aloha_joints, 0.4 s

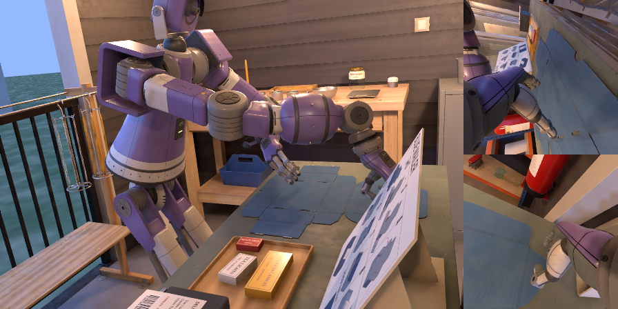R joints 93 16 -74 46 51 -67 49, 676 -147 39, -19 6 -98, 94 -28 -20, 29, tips 16 17 107, 16 78 108, 6 43 75, -10 40 66. L joints 56 39 -73 132 1 -60 -5, 412 2 54, 71 10 -69, -17 98 -3, 96, tips 15 12 123, 21 -106 124, 4 -106 125, -13 -107 122. Torso joints 468. Base. Camera 763 -1093 468, -43 86 -28, 90 41 -11
[0.974, 0.688, -1.281, 2.303, 0.024, -1.044, -0.093, 1.00, 0.015, 0.012, 0.123, 0.021, -0.106, 0.124, 0.004, -0.106, 0.125, -0.013, -0.107, 0.122, 1.624, 0.286, -1.298, 0.803, 0.895, -1.178, 0.858, 0.30, 0.016, 0.017, 0.107, 0.016, 0.078, 0.108, 0.006, 0.043, 0.075, -0.010, 0.040, 0.066, 0.468, 0.000, 0.000, 0.000]

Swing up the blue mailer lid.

[0.934, 0.683, -1.316, 2.216, -0.058, -0.953, -0.058, 1.00, 0.015, 0.012, 0.123, 0.021, -0.106, 0.124, 0.004, -0.106, 0.125, -0.013, -0.107, 0.122, 1.624, 0.287, -1.298, 0.805, 0.894, -1.178, 0.859, 0.30, 0.016, 0.016, 0.107, 0.016, 0.078, 0.108, 0.006, 0.044, 0.075, -0.010, 0.040, 0.066, 0.468, 0.000, 0.000, 0.000]
